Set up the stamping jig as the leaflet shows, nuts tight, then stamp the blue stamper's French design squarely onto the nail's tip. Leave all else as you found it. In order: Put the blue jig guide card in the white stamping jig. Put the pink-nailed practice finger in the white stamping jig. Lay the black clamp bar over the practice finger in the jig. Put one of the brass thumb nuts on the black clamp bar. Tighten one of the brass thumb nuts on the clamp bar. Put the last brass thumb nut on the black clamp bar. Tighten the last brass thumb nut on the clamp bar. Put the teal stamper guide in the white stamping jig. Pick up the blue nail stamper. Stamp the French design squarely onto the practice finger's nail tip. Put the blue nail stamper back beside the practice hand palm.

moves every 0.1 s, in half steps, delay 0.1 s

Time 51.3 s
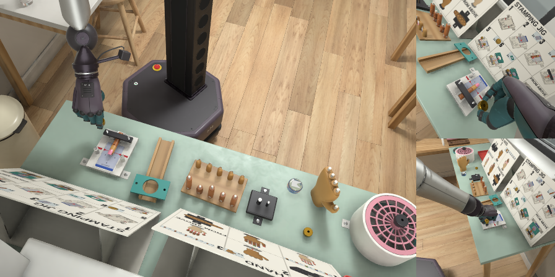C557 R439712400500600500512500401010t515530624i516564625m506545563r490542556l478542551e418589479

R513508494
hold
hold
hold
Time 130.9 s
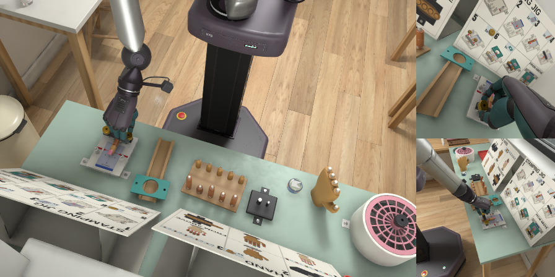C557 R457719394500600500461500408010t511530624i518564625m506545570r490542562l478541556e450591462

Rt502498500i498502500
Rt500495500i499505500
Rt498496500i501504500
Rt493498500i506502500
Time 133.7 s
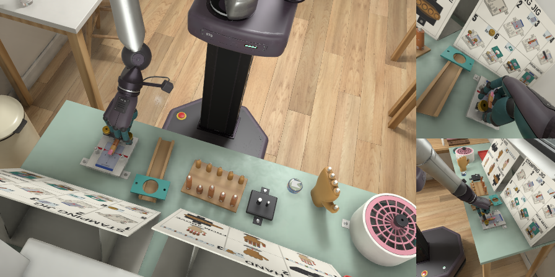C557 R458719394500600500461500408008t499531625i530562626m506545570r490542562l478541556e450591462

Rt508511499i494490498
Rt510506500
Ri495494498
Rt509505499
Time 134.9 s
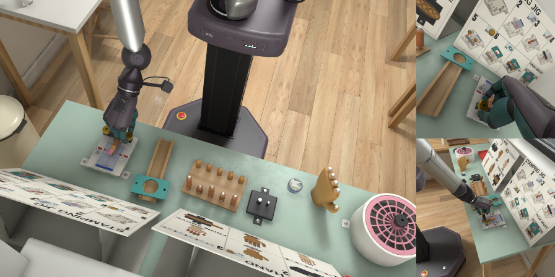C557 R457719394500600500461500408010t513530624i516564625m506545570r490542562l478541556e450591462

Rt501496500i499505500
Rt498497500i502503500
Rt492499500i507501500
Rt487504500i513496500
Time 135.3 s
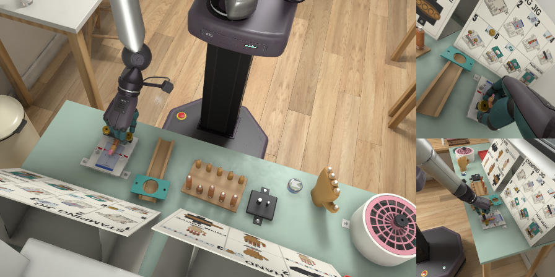C557 R458719394500600500461500408016t513526624i516568625m506545570r490542562l478541556e450591462

Rt486507500i513493500
Rt491508499i508492499
Rt500509499i501492499
Rt507510499i496490498
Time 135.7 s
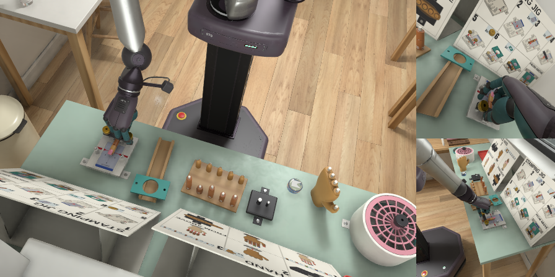C557 R458719394500600500461500408006t498532624i530561625m506545570r490542562l478541556e450591462

Rt509510499i494490498
Rt509506500i495494498
hold
Rt509506499i495495497
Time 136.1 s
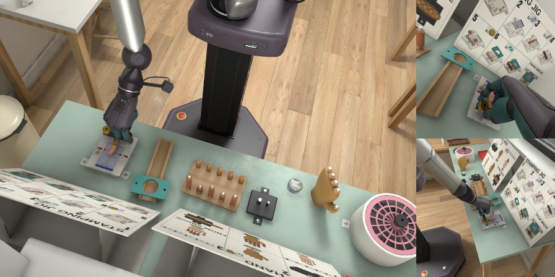C557 R458719394500600500461500408002t501535624i527558625m506545570r490542562l478541556e450591462

Rt511506498i495495497
Rt511506498i494494498
Rt511507497i494493497
Rt510509497i494493497
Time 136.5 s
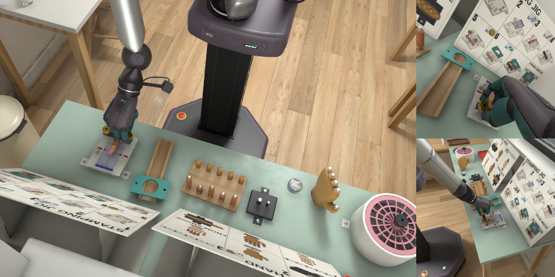C557 R458719394500600500461500408008t507531624i522562626m506545570r490542562l478541556e450591462

Rt509510497i495492497
Rt508510497
R501498502t503499500i498502500
Rt501496500i500505500
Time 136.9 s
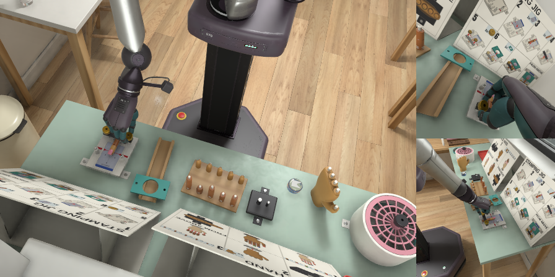C557 R458719394500600500461500408010t514530624i515564625m506545570r490542562l478541556e450591462

Rt499496500
Rt495498500i506502500
Rt489502500i511498500
Rt486506500i514494500
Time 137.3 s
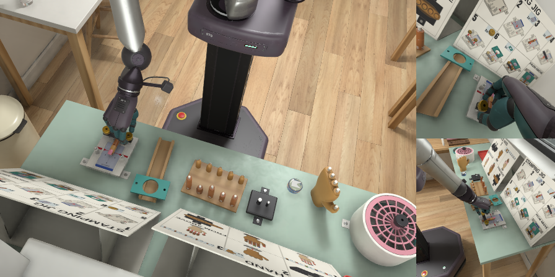C557 R458719394500600500461500408016t511526624i519568625m506545570r490542562l478541556e450591462

Rt489508500i510492500
Rt496509499i503492499
Rt504510499i497491498
Rt508510499i494490498
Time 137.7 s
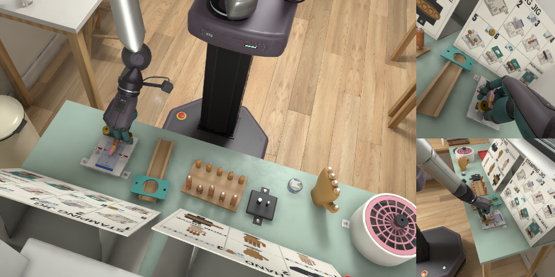C557 R458719394500600500461500408003t499534624i530559625m506545570r490542562l478541556e450591462

Rt509506500i495493499
Rt509505500
Rt510505499i496494497
Rt510506499i495494497
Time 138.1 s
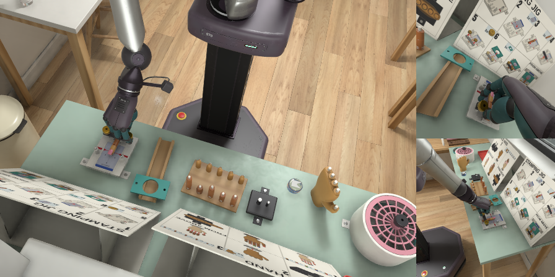C557 R458719394500600500461500408003t502535624i527559626m506545570r490542562l478541556e450591462

Rt511506498i494494497
Rt511507498i493494497
Rt511508497i494493497
Rt510509497i495492497
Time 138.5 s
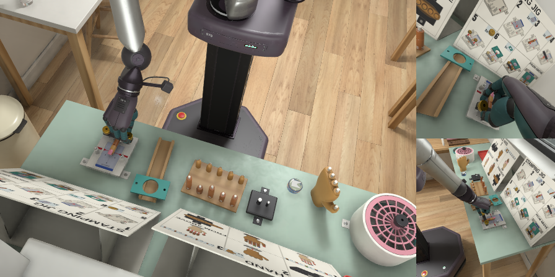C557 R458719394500600500461500408008t508531624i521563626m506545570r490542562l478541556e450591462

Rt509510497i497491497
Rt503500500i497501500
Rt502497500i499504500
Rt501496500i500505500
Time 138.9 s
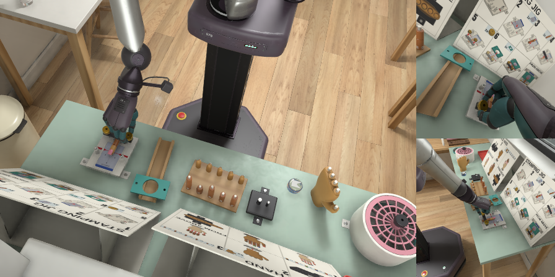C557 R457719394500600500461500408011t513529624i515565625m506545570r490542562l478541556e450591462

Rt497497500i503503500
Rt491500500i508500500
Rt486504500i513495500
Rt487507500i513493500
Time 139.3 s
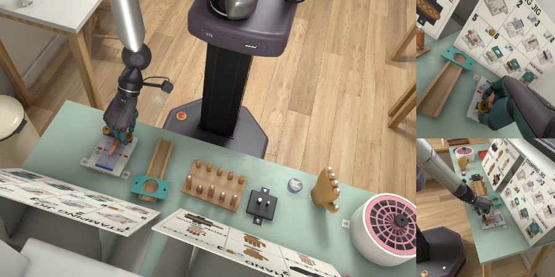C557 R458719394500600500461500408016t508526625i521568626m506545570r490542562l478541556e450591462

Rt493508499i507492499
Rt501510499i499491499
Rt507511499i494490498
Rt508510499i494490498
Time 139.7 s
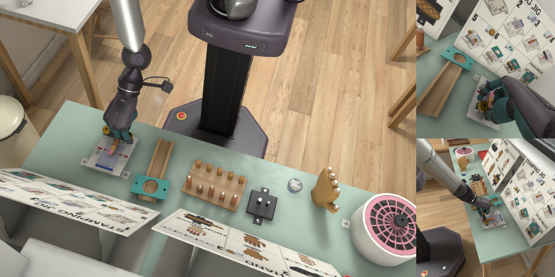C557 R458719394500600500461500408002t500535624i529558625m506545570r490542562l478541556e450591462

Rt509506500i496494498
Rt509505499i496494497
Rt510505499i495494497
Rt510506498i494494497
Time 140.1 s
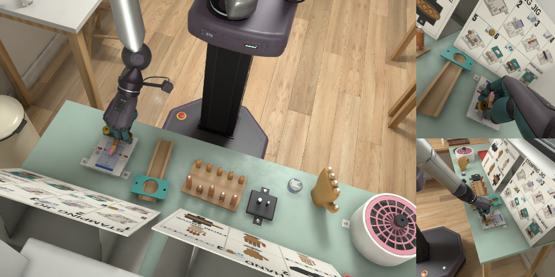C557 R458719394500600500461500408003t502535624i527559625m506545570r490542562l478541556e450591462

Rt511506498i494494497
Rt512507498i494493497
Rt512508497i495492497
Ri496491497
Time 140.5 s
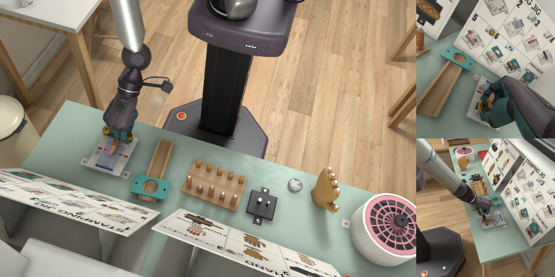C557 R457719394500600500461500408009t509530624i520563625m506545570r490542562l478541556e450591462

hold
Rt502498500i498502500
Rt501496500i499505500
Rt499496500i501505500
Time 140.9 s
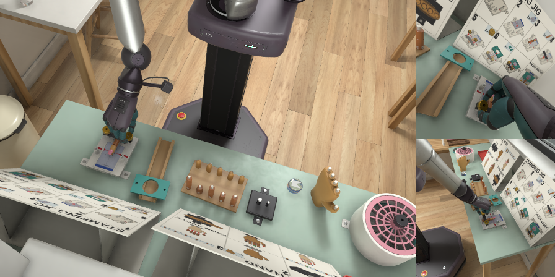C557 R457719394500600500461500408012t513528624i515565625m506545570r490542562l478541556e450591462

Rt494499500i506502500
Rt488503500i512497500
Rt486507500i514493500
Rt490508500i509492500
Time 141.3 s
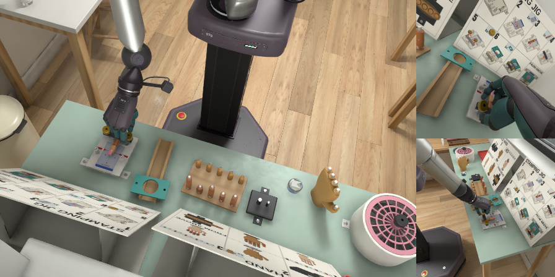C557 R458719394500600500461500408014t505527624i524567625m506545570r490542562l478541556e450591462

Rt498509500i502492499
Rt505510499i496491498
Rt509510499i494490498
Rt509506499i495493498
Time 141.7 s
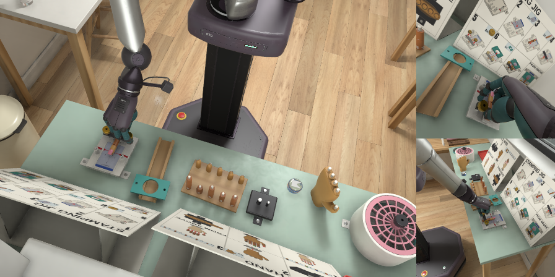C557 R458719394500600500461500408001t500536624i529558625m506545570r490542562l478541556e450591462

hold
Rt509505499i495494497
Rt510506499i495494497
Rt511506498i494494497
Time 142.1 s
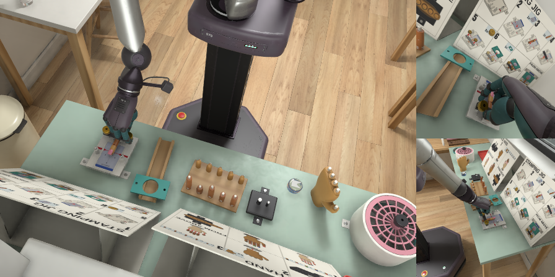C557 R458719394500600500461500408004t503534624i526560625m506545570r490542562l478541556e450591462

Rt512507498i494494497
Rt512508497i494493497
Rt511509497i495492497
hold
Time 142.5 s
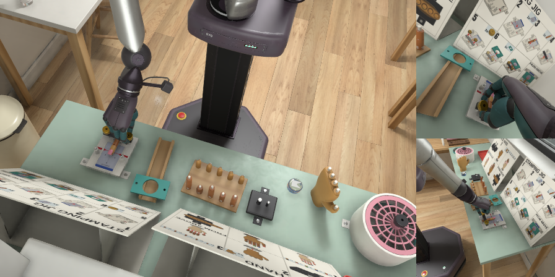C557 R457719394500600500461500408010t511530624i518564625m506545570r490542562l478541556e450591462

Rt503499500i498501500
Rt501496500i499504500
Rt500496500i500505500
Rt496498500i504503500
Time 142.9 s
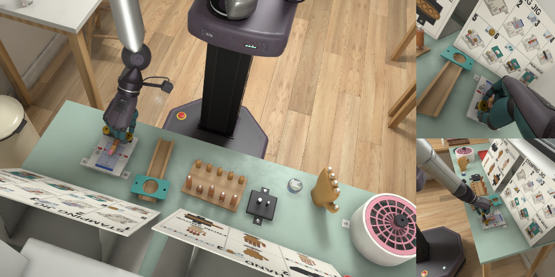C557 R458719394500600500461500408014t514527624i515566625m506545570r490542562l478541556e450591462

Rt490501500i510499500
Rt486505500i513494500
Rt488507500i512492500
Rt495509500i505492500
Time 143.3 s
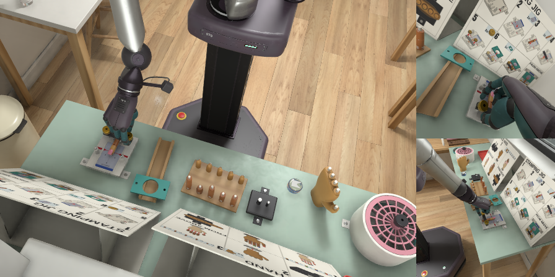C557 R458719394500600500461500408012t502528624i527565625m506545570r490542562l478541556e450591462

Rt502510499i498491498
Rt508511499i494490498
Rt509507500
Ri496494498
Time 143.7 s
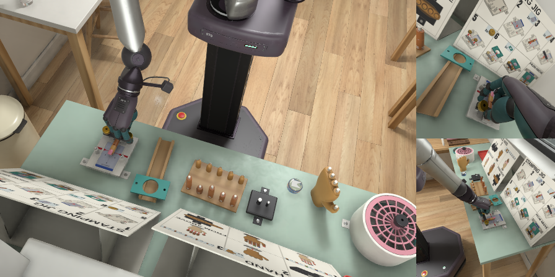C557 R458719394500600500461500408001t501536624i528558625m506545570r490542562l478541556e450591462

Rt509505499i495494497
Rt510506498i495494497
Rt511505498i494494497
Rt511506498i494494497
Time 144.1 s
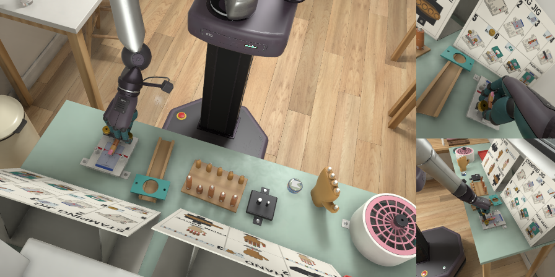C557 R458719394500600500461500408005t504533624i525560625m506545570r490542562l478541556e450591462

Rt511507498i494493497
Rt511509497i495492497
Ri496491497
Rt504500500i497501500
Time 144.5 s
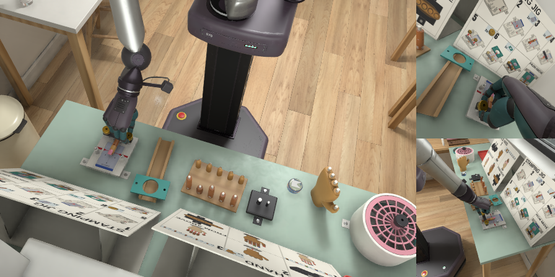C557 R457719394500600500461500408010t512530624i518564625m506545570r490542562l478541556e450591462

Rt502498500i498503500
Rt501496500i499505500
Rt498497500i502503500
Rt492499500i507501500
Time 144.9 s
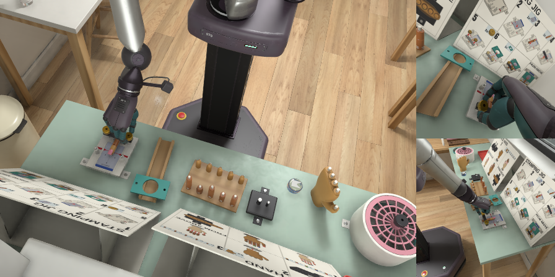C557 R458719394500600500461500408015t514527624i515567625m506545570r490542562l478541556e450591462

R501500502t487504500i513496500
Rt486507500i513493500
Rt492508499i508492499
Rt500509499i501492499
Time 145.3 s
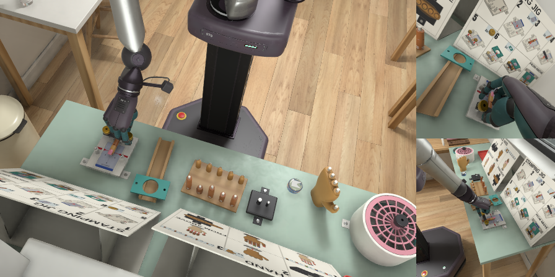C557 R458719394500600500461500408010t500530625i529564626m506545570r490542562l478541556e450591462

Rt507510499i496490498
Rt508510499i494490498
Rt508506500i495493498
Rt508505500i495494498
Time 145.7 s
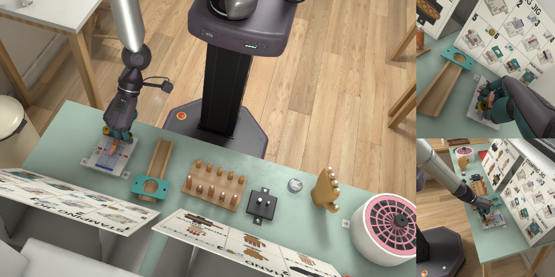C557 R458719394500600500461500408001t501536624i528558625m506545570r490542562l478541556e450591462

Rt509505499i495494497
Rt511505498i495494497
Rt511506498i494494497
Rt511507498i494493497
